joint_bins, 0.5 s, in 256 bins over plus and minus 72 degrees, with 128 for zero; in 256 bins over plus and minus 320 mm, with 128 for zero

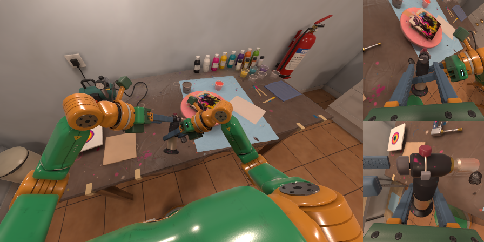R joints 22 24 -12 120 -117 95 36, 373 -55 159, 26 63 -73, 17 -77 -61, 37. L joints 58 21 -41 114 -114 87 46, 392 -41 252, 29 -65 -70, -49 -73 47, 41. Torso joints 774. Camera 125 -22 585, 58 -18 -79, -29 -96 0

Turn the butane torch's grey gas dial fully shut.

128 128 128 128 128 128 128 87 127 121 122 118 121 122 125 131 128
